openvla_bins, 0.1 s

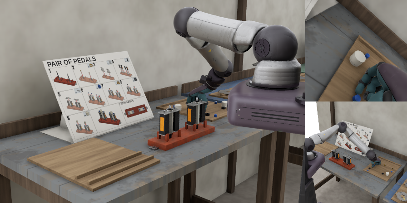R 188 48 1723, -1 97 24, -74 -17 65, 5, tips 17 32 106, 18 61 108, 6 43 75, -10 40 66, -21 39 60. Base. Camera 1261, 1 -97 -24

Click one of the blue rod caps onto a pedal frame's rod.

128 128 128 128 128 128 1 128 128 128 128 127 128 128 128 128 128 128 128 128 128 128 128 128 128
